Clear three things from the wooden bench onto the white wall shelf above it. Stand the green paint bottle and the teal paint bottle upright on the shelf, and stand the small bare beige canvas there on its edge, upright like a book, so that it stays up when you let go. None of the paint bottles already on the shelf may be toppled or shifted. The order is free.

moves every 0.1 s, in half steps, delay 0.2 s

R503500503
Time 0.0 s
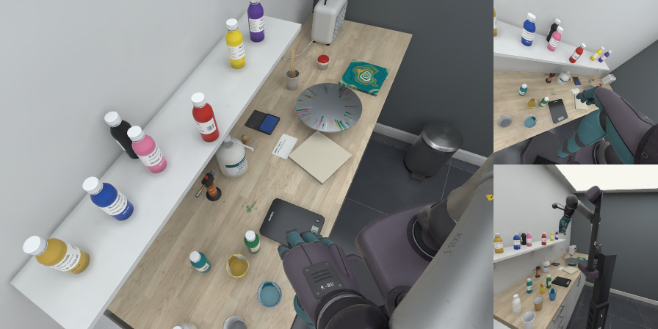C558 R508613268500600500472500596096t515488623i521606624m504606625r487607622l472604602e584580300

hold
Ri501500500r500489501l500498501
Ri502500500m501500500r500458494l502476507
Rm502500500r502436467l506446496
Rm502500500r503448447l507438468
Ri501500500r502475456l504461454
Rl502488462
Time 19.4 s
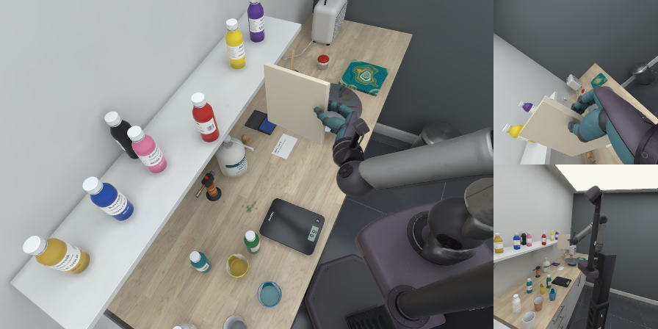C558 R534644380438513577578516560009t514533624i523557625m507558625r490543556l478542551e606577305

R469434456525474499500
R478450467518480500500t505519493i498491497m499491497
R488470481513486501500
R495484490
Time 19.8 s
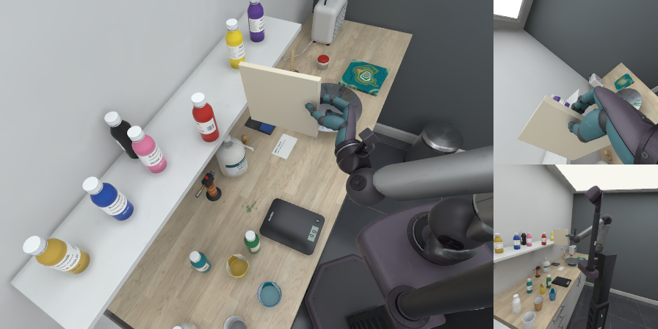C558 R526629371425501566566501575009t514534623i524557625m507558625r490543556l478542551e614578299

hold
R503498500
hold
Rt503519493i499489496m500493497
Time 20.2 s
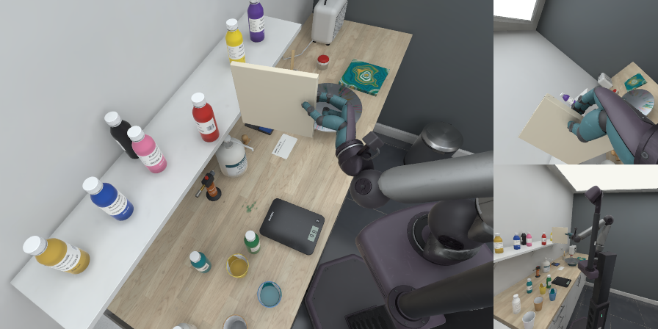C558 R524625368421498561561497579009t515533624i523558626m506557625r490543556l478542551e616579298

hold
hold
R506500503
R507500504
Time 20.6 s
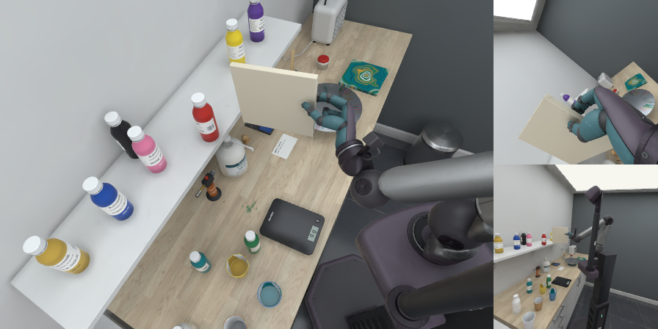C558 R524625368421498561561497579009t515533624i524557626m506557625r490543556l478542551e616579298

hold
hold
hold
R499500510499506504500
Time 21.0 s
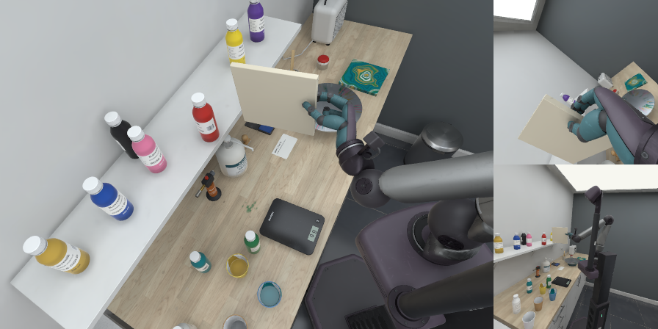C558 R524626369421498561561497579009t515533624i524557626m507557625r490543556l478542551e616579298

R491504522499512507500
R471508541498518511500
R448512555499520513500
R424510564499516510500
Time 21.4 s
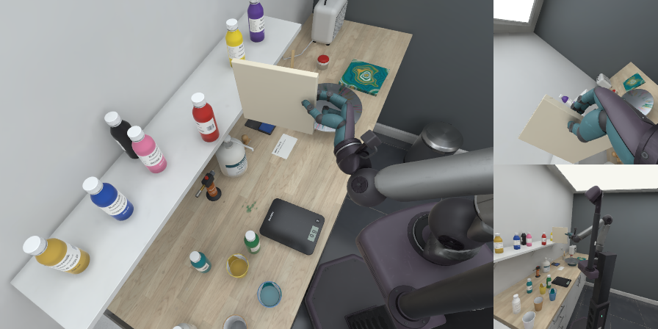C558 R524626371423496564564499577009t515533624i524557626m507557625r490543556l478542551e614579299

R406508563
R396504562500504503500
R394502558
R393500557
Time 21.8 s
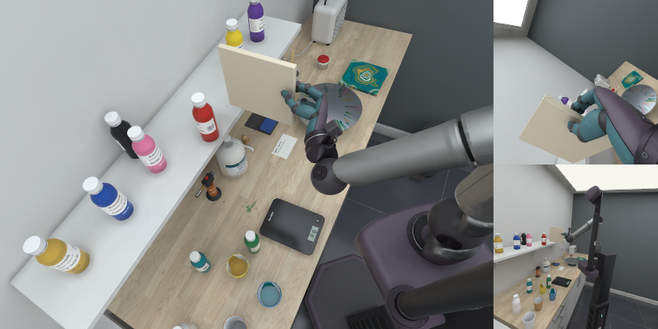C558 R511627381429493570570503571009t515533624i524557626m507557625r490543556l478542551e596578312

R391500555
R391500555
R391502555
R402508549
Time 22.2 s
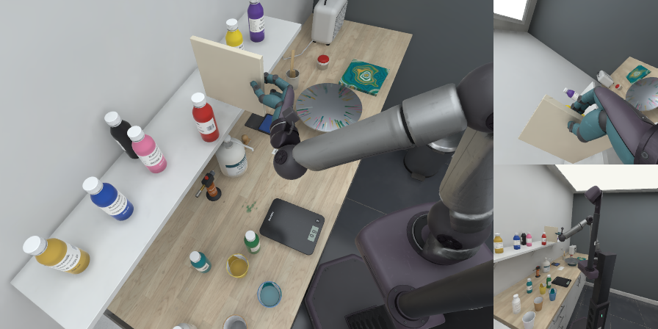C558 R492628392430493571571503571009t515533624i524557626m507557625r490543556l478542551e581582324

R417516541
R445524526
R472528513
R492520503
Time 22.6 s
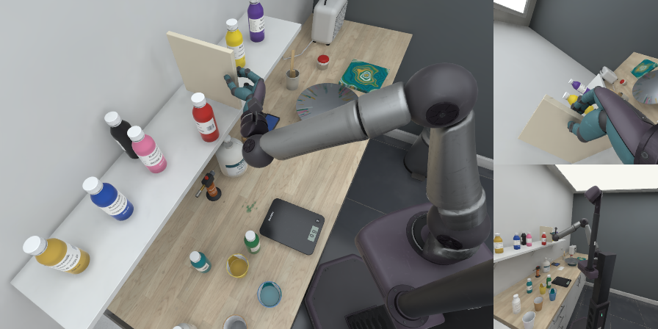C558 R476630401430493571571503570009t515533624i524557626m507557625r490543556l478542551e567589333

hold
hold
Rt504519493i497489495
hold
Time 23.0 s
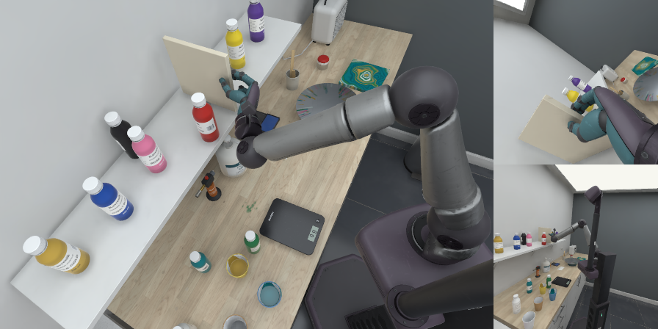C558 R473634402429493571571503571009t515533624i524557626m507557625r490543556l478542551e563592336

R504498498
hold
hold
R505496497
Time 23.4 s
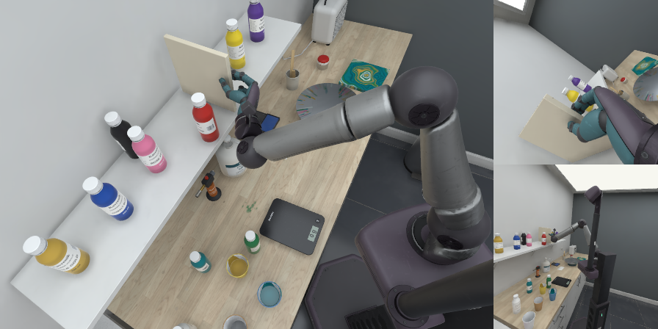C558 R473634402429493571571503571009t515533624i524557625m507557625r490543556l478542551e563592336

hold
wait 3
R503500497
R503504497
R503510497
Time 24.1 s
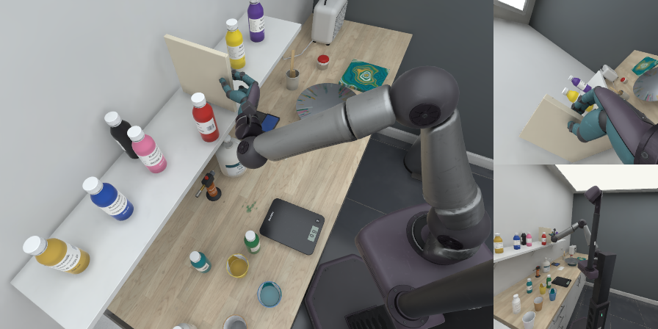C558 R473634402429493571571503571009t515533624i524557625m507557625r490543556l478542551e563592336

R504512498
R504512498
R504498498
hold
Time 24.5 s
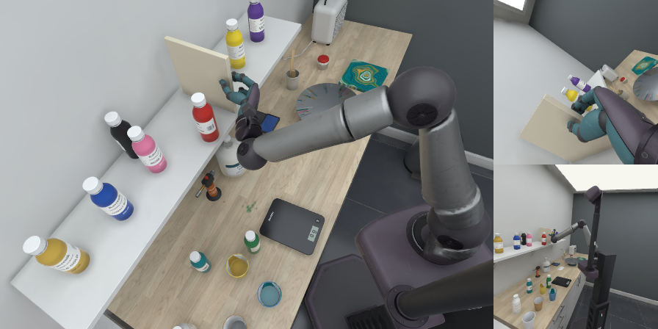C558 R473635402429493571571503571009t516533624i524557625m507557625r490543556l478542551e562593336

hold
hold
hold
hold
Rt503517494i498490496m499494498
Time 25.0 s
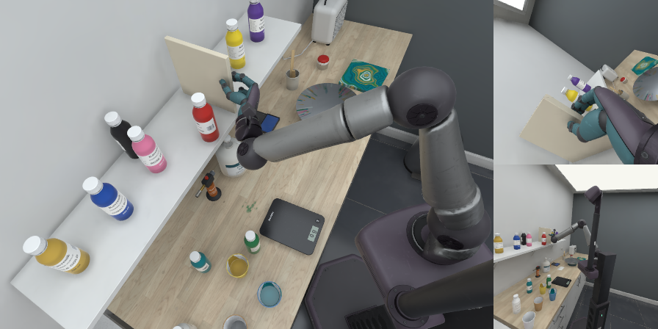C558 R473635402429493571571503571009t516533624i524557625m507557625r490543556l478542551e562593336

Rt501508498i499496499m500497499
Rt500499500i500501500m500501500
Rt500498500i500503500m500503500
Rt500496500i500504500m500504500
Rt500494500i500509500m500509500r500499502l500499501
Rt500494500r500500504l501498505
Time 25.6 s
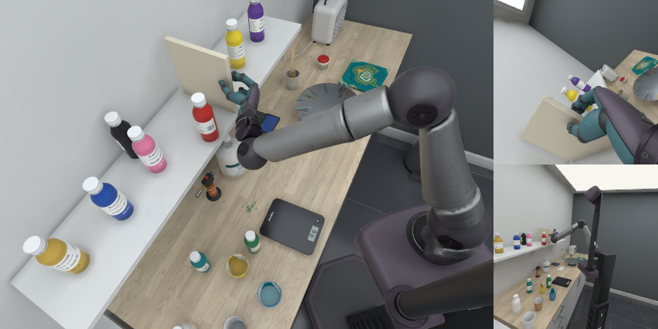C558 R473635402429493570570503571014t515530624i524560625m507560625r490543556l478542551e562593336

Rt500498500i500505500m500505500r500499504l500499504
Rr500497504l501498504
Rr500498504l500499504
Rr500499505l501499504
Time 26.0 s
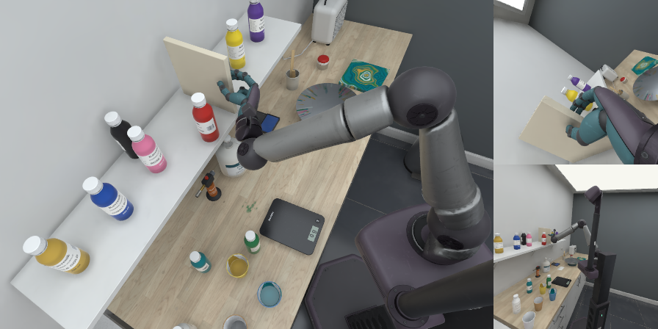C558 R473635402429493571571503571027t515525624i524567625m507567625r490542560l478540555e562593336

Rl500501503
Rl501500502
Rr500500501
hold
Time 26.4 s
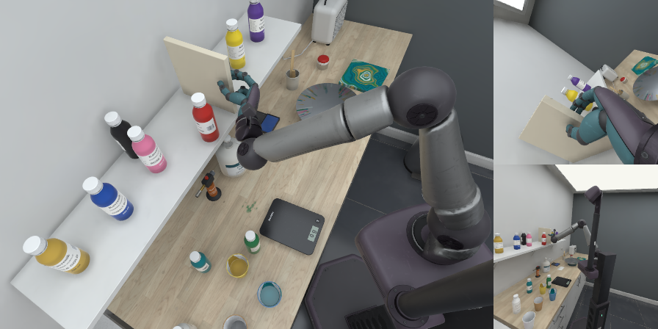C558 R473635402429493571571503571026t515526624i524567625m507567625r490540565l478539559e562593336

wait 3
R518498489t500494500i500506500m500506500
R534498480t500482500i500518500m500518500
R558498466t500477500i500523500m500523500
R576500458
R592506446500496497500
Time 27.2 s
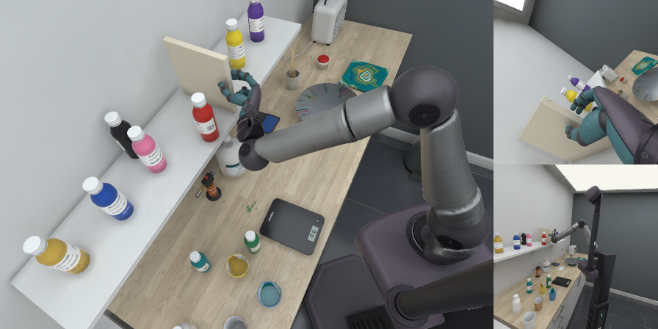C558 R475635400429493570570503571038t515520624i524574626m507574625r490540566l479539560e564592335

R600516439501492493500
R585540439501482484500
R558564445500474476500
R529582456500468470500
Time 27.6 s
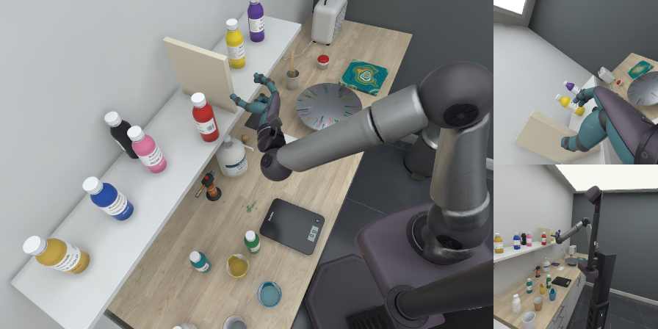C558 R488636392428494569569502572073t515503624i524591626m507591625r490540566l479539560e573586330

R509590463501464469500
R503592467501462469500
R500594467500460467500
R503596467500460467500
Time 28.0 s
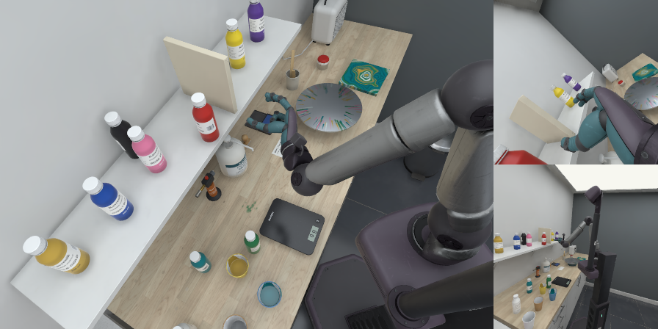C558 R494648383417505556556492583074t515502624i524591625m507591625r490540566l479539560e577584327

R504600466500460470500
R508602464498460472500
R509606463498458472500
R513608461497458473500
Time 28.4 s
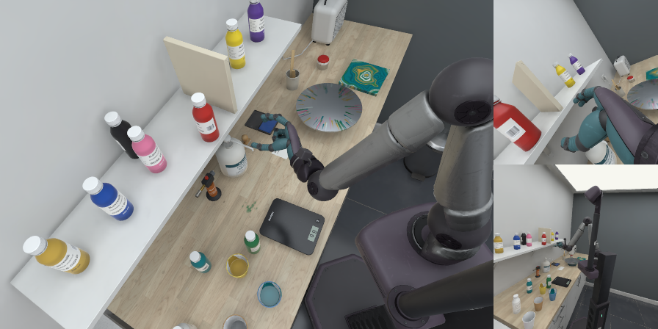C558 R494665377409521536533484593074t515502624i524591625m507591625r490540566l479539560e574585331

R516612461497458473500
R520616456496456475500
R523620456494456476500
R529624453493456481500
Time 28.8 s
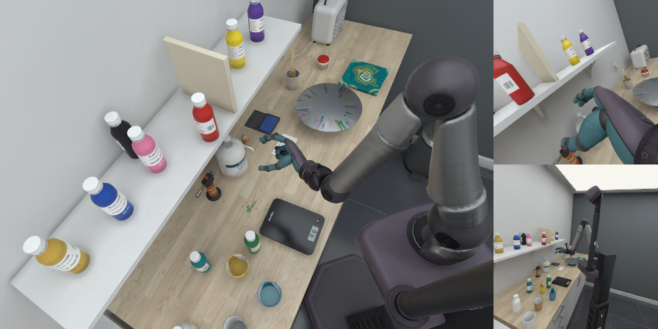C558 R495684370408536514507482598074t515502624i524591625m507591625r490540566l479539560e569590339

R531626453492456482500
R534626453491456484500e452592578
R536626451489458485500
R538626451489460488500
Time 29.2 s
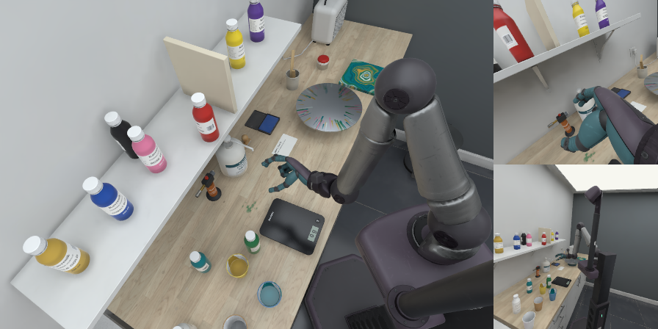C558 R499705362413548489481486597074t515502624i524591625m507591625r490540566l479539560e561602352

R537626447488462489500
R520622442490466493500
R497618438490472493500e448622528
R468602437493480496500e441608503
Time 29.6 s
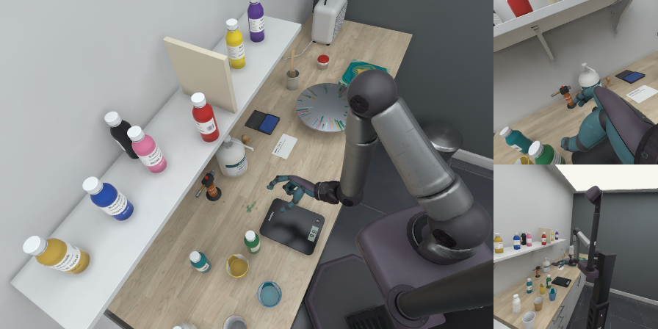C558 R504727353422553467458494590074t515502624i524591625m507591625r490540566l479539560e554619365

R451586440
R451560450499494499500
R461540465
R478520480
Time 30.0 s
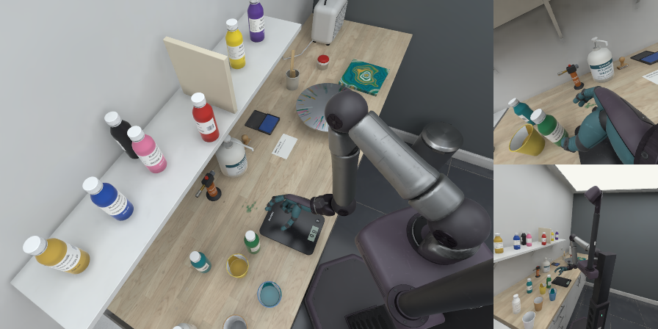C558 R501745343428553454446500584074t515502624i524591625m507591625r490540566l479539560e545638368

hold
hold
hold
hold
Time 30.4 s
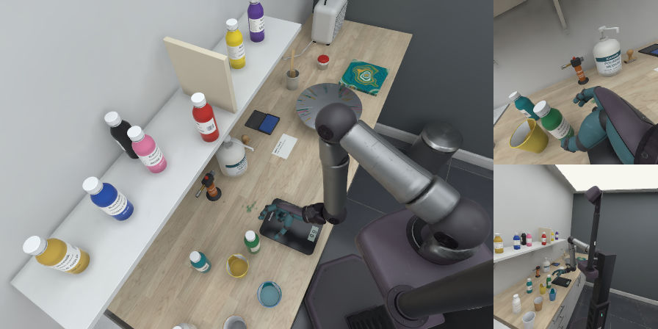C558 R495751339429553453445500583074t515502624i524591625m507591625r490540566l479539560e541643366

hold
hold
R501498499
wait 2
R491506492
R478516483
R460530470
R445540459
